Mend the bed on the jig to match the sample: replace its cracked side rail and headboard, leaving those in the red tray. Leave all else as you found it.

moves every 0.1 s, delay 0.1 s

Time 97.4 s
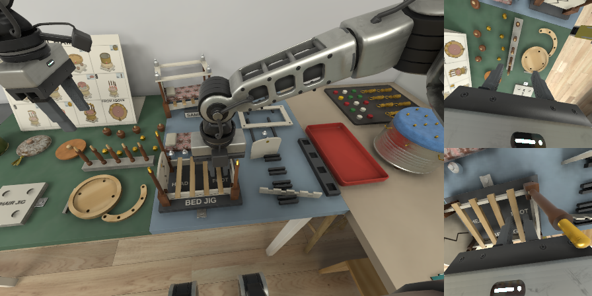C549 R497597314500600500600500510011e564515311 L422561326500600500509500400059e381509266 E494549

hold
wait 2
R500493500
R500486501
R500478504
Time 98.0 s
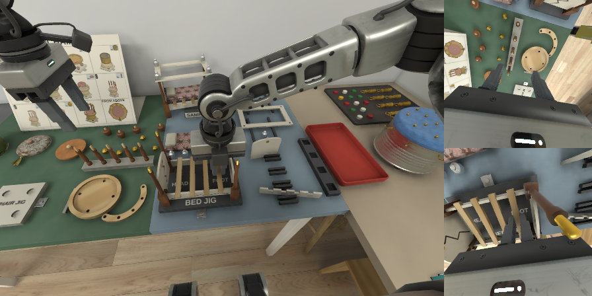C549 R497595314500600500600500510011e564514311 L422561326500600500509500400059e381509266 E494549

R499474510
R499480524e499491498
R498490537
R498497547500501500500
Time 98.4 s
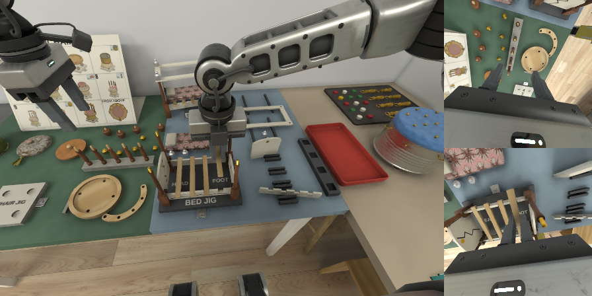C549 R497586322500600500600500510011e565510310 L422561326500600500509500400059e381509267 E494549

R497500551
R499501550
R503502545
R515506533
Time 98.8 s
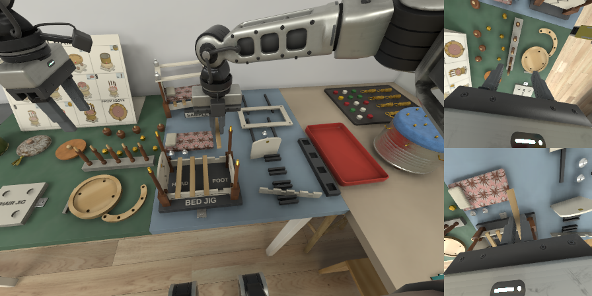C549 R497586343500600499600500509011e560514311 L422561326500600500509500400059e382509266 E494549

R528511521
R541515513
R546517508
R539523506
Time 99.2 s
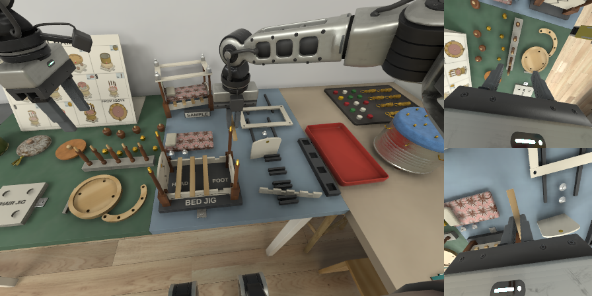C549 R510591352500600500600500509011e565518311 L422561326500600500509500400059e381509266 E494549

R527529504
R514533502
R505532500
R501524500
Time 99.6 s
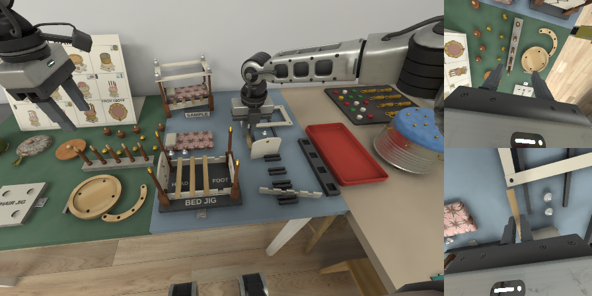C549 R520604353500600500600500509011e573524310 L422561326500600500509500400059e381509266 E494549

R500515500
R499507500
hold
hold
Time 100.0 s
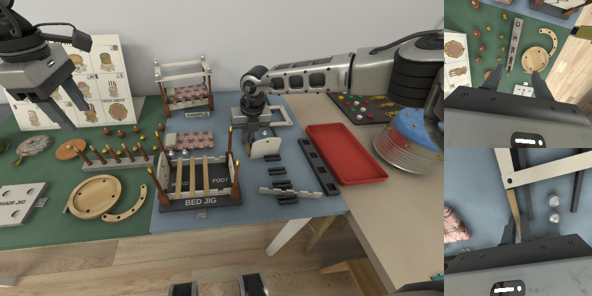C549 R520609353500600500600500509011e572528311 L422561326500600500509500400059e381509266 E494549

R500500500500500500510
hold
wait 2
R500499500
R500494500e499493500
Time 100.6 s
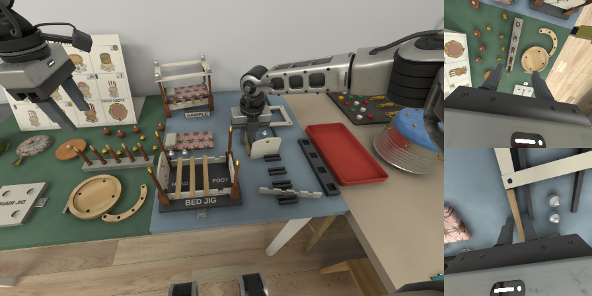C549 R520609353500600500600500509021e572528311 L422561326500600500509500400059e381509266 E494549

R500487500 Le501497500
R499476500
R497467499
R486466498
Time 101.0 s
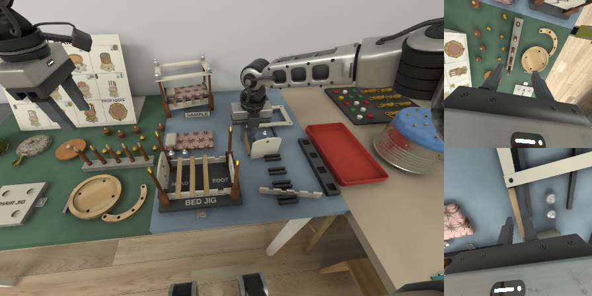C549 R520604353500600500600500509021e573524310 L422561326500600500509500400059e382508266 E494549

R474470496
R463477495
R456482493
R458486487
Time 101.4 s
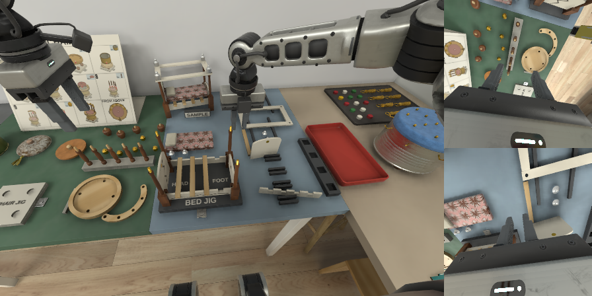C549 R510591352500600500600500509021e567518311 L422561326500600500509500400059e382508266 E494549

R465489479
R477494468
R486498458
R490499452
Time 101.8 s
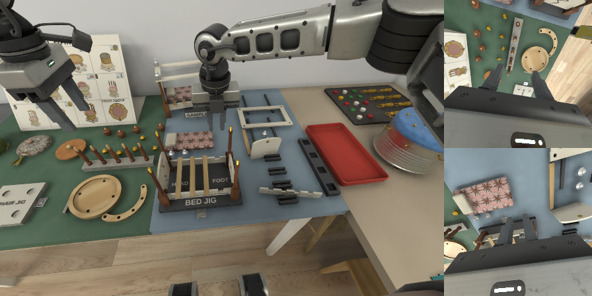C549 R495586343500600500600500509021e558515312 L422561326500600500509500400059e382508266 E494549

R491500451
R492500455
R493500461
R495500471e495492498
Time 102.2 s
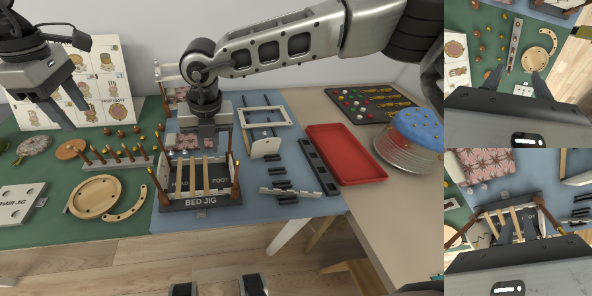C549 R490586322500600501600500509021e559511311 L422561326500600500509500400059e382508266 E494549

R497500482
R499500492
hold
hold
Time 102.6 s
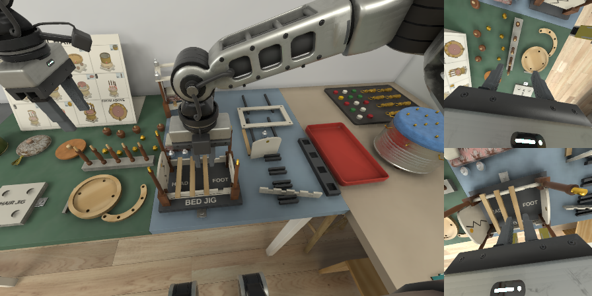C549 R489585313500600500600500509021e557508310 L422561326500600500509500400059e382508266 E494549

R499505501
R499511500
R500519500
R500524500
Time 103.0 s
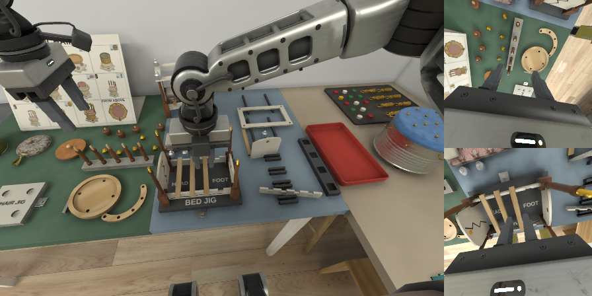C549 R488588314500600500600500509021e557509311 L422561326500600500509500400059e382508266 E494549

R500521501
R500514501
R500506500
hold
